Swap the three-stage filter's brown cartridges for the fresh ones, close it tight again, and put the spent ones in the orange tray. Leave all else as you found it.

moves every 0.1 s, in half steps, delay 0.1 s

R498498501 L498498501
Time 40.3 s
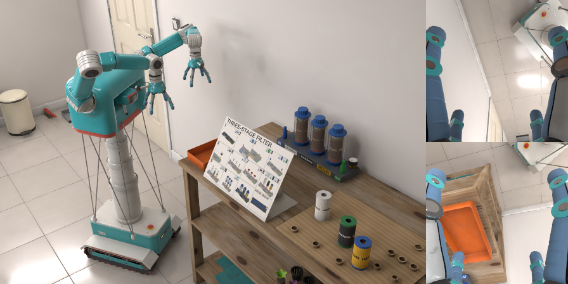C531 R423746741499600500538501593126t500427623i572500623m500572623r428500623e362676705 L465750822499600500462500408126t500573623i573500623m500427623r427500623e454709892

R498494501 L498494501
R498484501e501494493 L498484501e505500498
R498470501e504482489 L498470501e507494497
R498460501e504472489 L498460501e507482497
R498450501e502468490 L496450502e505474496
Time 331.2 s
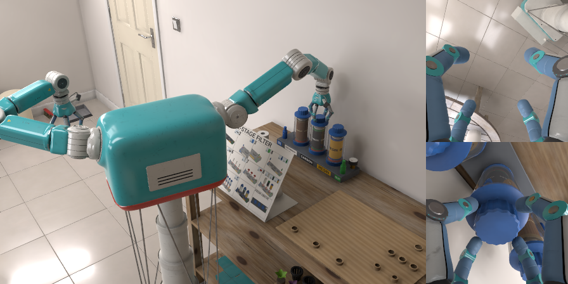C531 R609759722500600500417500556057t500464622i535500623m500535623r465500623e571672670 L343729660500600500596500529080t500546623i547500623m500453623r454500623e300687603

R499498498499406498500t500500501m500501501
R499498498500404500500
R499498498500404500500
R502498499499406498500
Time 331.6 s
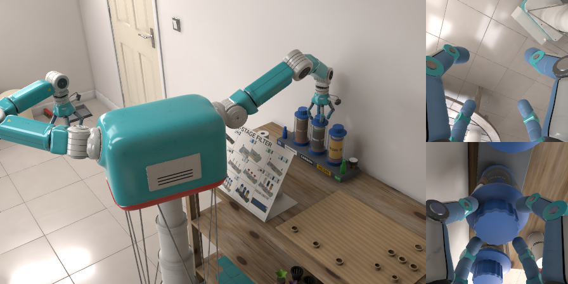C531 R609759722500600500401500487059t500464623i535500623m500536623r465500623e571672669 L343729660500600500596500529080t500546623i547500623m500453623r454500623e300687603

R502498499499428498500t500505500i496500501m500495500r505500501
R502498499500464500500
Rt500506500i495500500m500494500r505500500
R499498498500504500500t500505500i494500500m500494500r506500500
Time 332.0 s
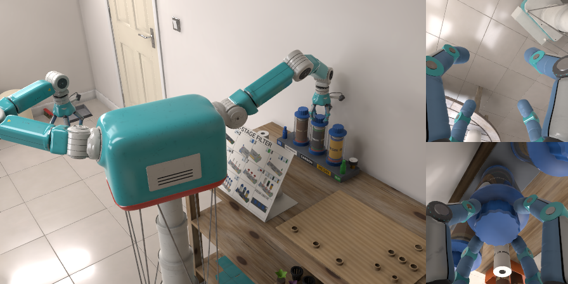C531 R609759722500600500411500455049t500469623i532500623m500532623r469500624e572673669 L343729660500600500596500529080t500546623i547500623m500453623r454500623e300687603

R499498498500520500500t500504499i494500498m500495498r506500498
R500498500500540500500t500513495i481500493m500481493r520500492
R502498499501562502500t500522490i469500485m500470485r531500484
R502496499501586502500t500523489i468500483m500469484r532500483
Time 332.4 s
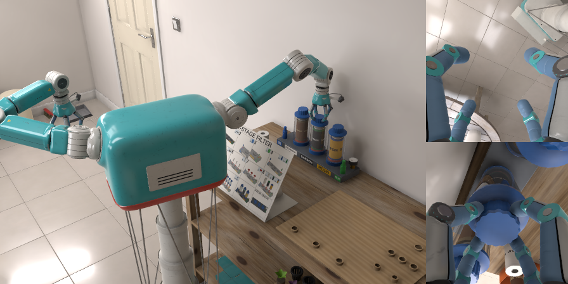C531 R609760722500600500402500482042t500472623i528500623m500528622r473500623e572673669 L343729660500600500596500529080t500546623i547500623m500453623r454500623e300687603

R500496500500598500500t500522490i470500485m500471485r531500484
R500496500500602500500t500521491i471500486m500472486r529500485
R499496498501602502500t500520491i472500486r528500486
R499496498501602502500t500519491m500473487
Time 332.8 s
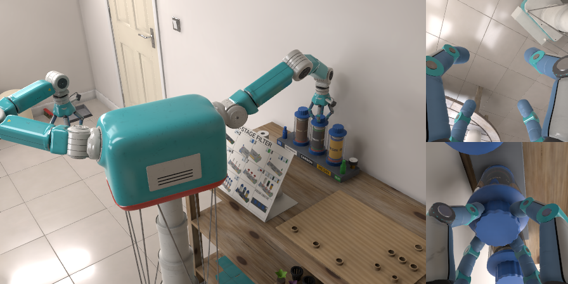C531 R609760722500600500416500554041t500473623i528500622m500527622r473500622e571672670 L343729660500600500596500529080t500546623i547500623m500453623r454500623e300687603

R499496498500602500500i473500487r527500487
R499496498500604500500
R499496498501604502500
R500496500503602500500
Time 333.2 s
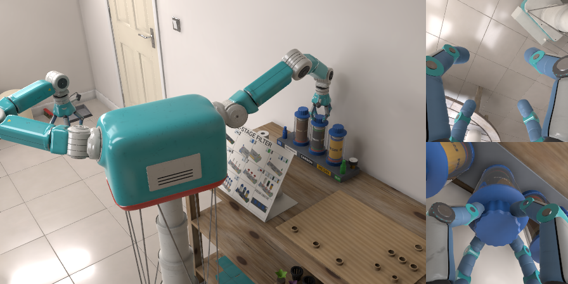C531 R609760722500600500478500598041t500473622i528500622m500527622r473500623e570672671 L343729660500600500596500529080t500546623i547500623m500453623r454500623e300687603

R500496500500580500500t500510497i485500495m500486495r515500495
R500494500500540500500t500500501i499500500m500499500r501500500
R500496500500510500500t500499500i501500500m500501500r499500500
R499496498502496499500t500498500i502500500m500502500r498500500
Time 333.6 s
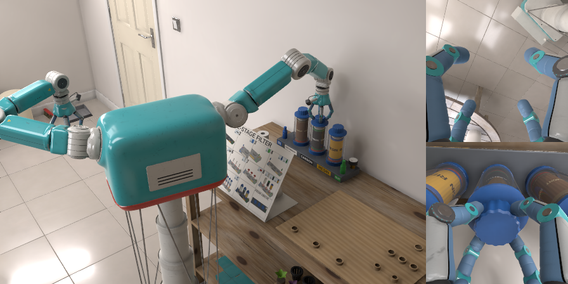C531 R609760722500600499515501599045t500471623i529500623m500529623r471500623e570672672 L343729660500600500596500529080t500546623i547500623m500453623r454500623e300687603

R499496498500472500500t500497499i503500499m500503499r497500499
R500498500500438500500t500495500i505500500m500505500r494500500
R500500500500416500500m500505500
R500498497500408500500t500497500
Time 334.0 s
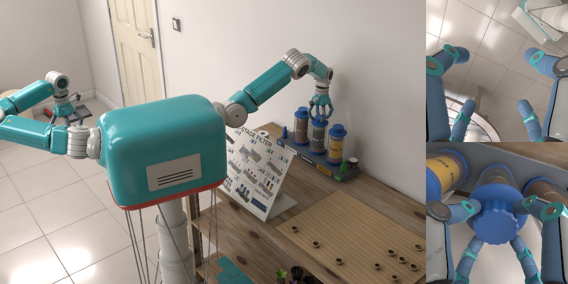C531 R609760722500600500475500597054t500466623i533500623m500533623r466500623e570672671 L343729660500600500596500529080t500546623i547500623m500453623r454500623e300687603

R500498497500406500500i502500500
R500498497499406498500t500499500
R502498499499406498500
R502498499500406500500
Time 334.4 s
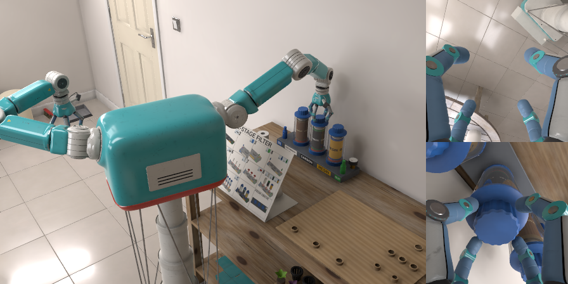C531 R609760722500600500418500557057t500465623i535500623m500535623r465500623e571672670 L343729660500600500596500529080t500546623i547500623m500453623r454500623e300687603

R500498500500406500500
R499498498499406498500
R499498498499406498500
R502498499500408500500
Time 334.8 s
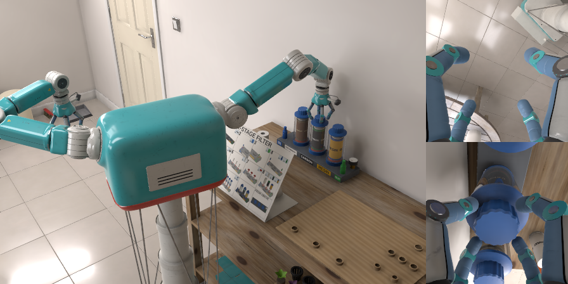C531 R609760722501600500401500489057t500465623i535500623m500535623r465500623e571673669 L343729660500600500596500529080t500546623i547500623m500453623r454500623e300687603

R502498499500428500500t500505500i495500500m500496500r505500500
R502498499500464500500
Rt500505500m500496500r505500500
R499498498500502500500t500505500i496500500m500496500r505500500
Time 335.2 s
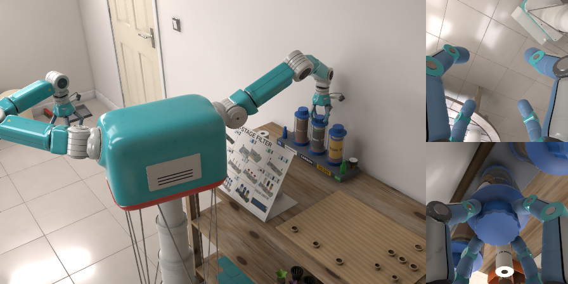C531 R609760722500600500410500457049t500469623i531500623m500532623r469500623e572673669 L343729660500600500596500529080t500546623i547500623m500453623r454500623e300687603

R500498500500520500500i496500500m500496500r504500500
R500498500500540500500t500501500i499500500m500500501r501500500
R500498497500562500500t500511496i483500494m500484495r517500494
R499498498501586502500t500522490i469500485m500470485r531500484
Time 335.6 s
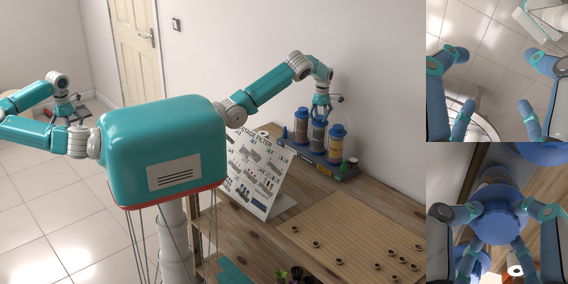C531 R609760722500600500401500484043t500472623i529500623m500529623r472500623e572673669 L343729660500600500596500529080t500546623i547500623m500453623r454500623e300687603

R499498498501598502500t500525487i465500480m500466480r535500479
R499496498500600500500t500522489i469500483m500470484r531500482
R499496498500602500500t500520491i472500486m500473486r529500485
R499496498501602502500t500519491i473500487m500474487r528500486
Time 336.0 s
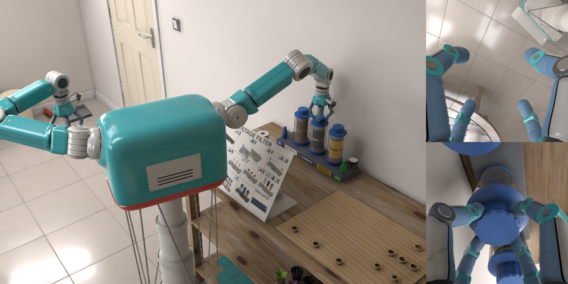C531 R609760722500600500417500556041t500473622i527500622m500527622r473500622e571672670 L343729660500600500596500529080t500546623i547500623m500453623r454500623e300687603

R499496498501600502500r527500486
R500496500500600500500t500518492i474500488m500475488r527500487
R500496500500602500500r526500487
R500496500503602500500
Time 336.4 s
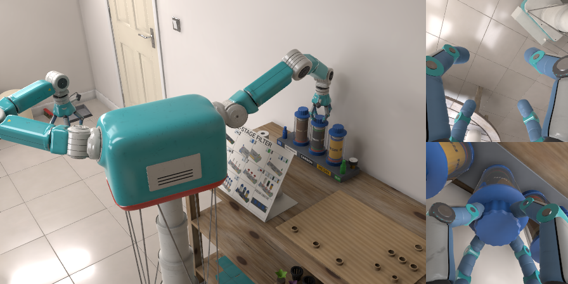C531 R609760722500600499479501598041t500473622i527500622m500527622r473500623e570672671 L343729660500600500596500529080t500546623i547500623m500453623r454500623e300687603

R500496500503578500500t500509497i486500495m500487495r514500495
R498496501500538500500t500500499i499500500m500499500r501500500
Rt500499500i501500500m500501500r499500500
R500496500500498500500t500498500i502500500m500502500r498500500
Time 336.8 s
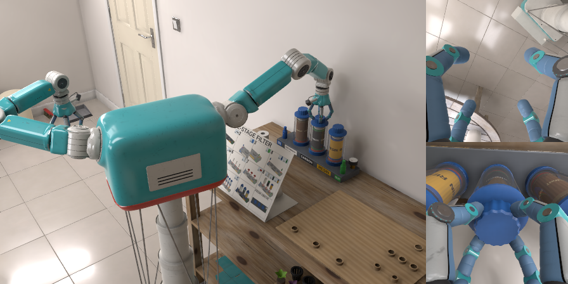C531 R609760722500600499515500599045t500471622i529500623m500529623r471500623e570672672 L343729660500600500596500529080t500546623i547500623m500453623r454500623e300687603

R499496498500494500500t500497500i503500500m500503500r497500500
Rt500495500i505500500m500505500r494500500
Rt500495500i505500500m500505500
hold
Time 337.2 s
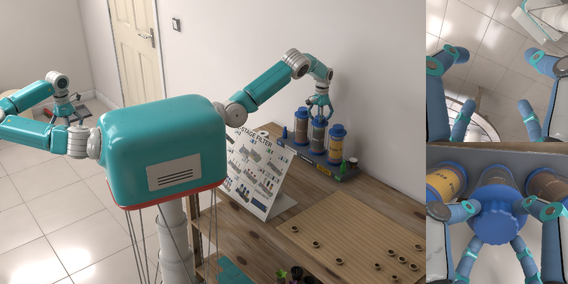C531 R609760722500600500512500599054t500466623i533500623m500533623r466500623e570672672 L343729660500600500596500529080t500546623i547500623m500453623r454500623e300687603

hold
R502498499500462500500m500501500
R502498499500422500500
R500498500500410500500i501500500
